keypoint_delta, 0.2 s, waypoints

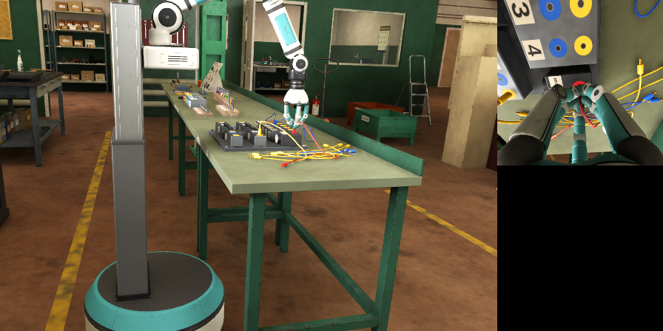R 208 296 1765, 1 100 0, 72 -1 -70, 5, tips 0 -10 147, 10 -5 148, 4 8 146, -8 10 149, -9 -3 144. Base. Camera 1259, 1 26 96, 100 -4 0

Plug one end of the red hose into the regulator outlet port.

R502504500500500496492500504t500500499i496500498m497496498r504496498l504501498 B499500500
